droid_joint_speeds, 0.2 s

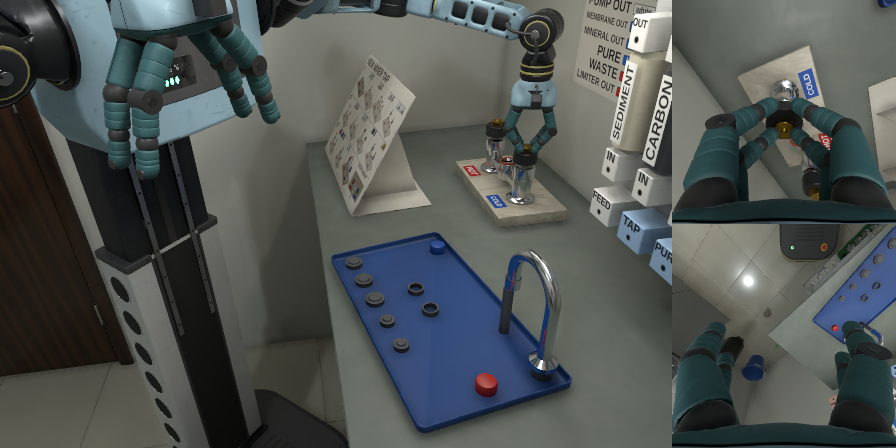R joints -21 134 46 119 -47 83 143, 366 -187 444, 0 0 -100, 0 100 0, 112, tips 19 -66 131, 19 66 131, -19 66 131, -19 -66 131. L joints 28 84 -41 81 -94 76 -164, 406 561 169, 0 1 -100, -93 -36 0, 11, tips 19 14 131, 19 -13 131, -19 -13 131, -19 15 132. Torso joints 828. Base. Camera 717 -435 586, -56 66 -51, 79 61 -7

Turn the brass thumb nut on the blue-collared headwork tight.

[0.01, -0.01, 0.00, 0.01, 0.00, 0.00, 0.01, 0.00, 0.000, 0.000, 0.000, 0.000, 0.000, 0.000, 0.000, 0.000, 0.000, 0.000, 0.000, 0.000, 0.00, 0.00, 0.00, -0.01, 0.00, -0.01, -0.01, 0.89, 0.000, 0.000, 0.000, 0.000, 0.000, 0.000, 0.000, 0.000, 0.000, 0.000, -0.004, -0.005, 0.001, 0.000, 0.000, 0.00]
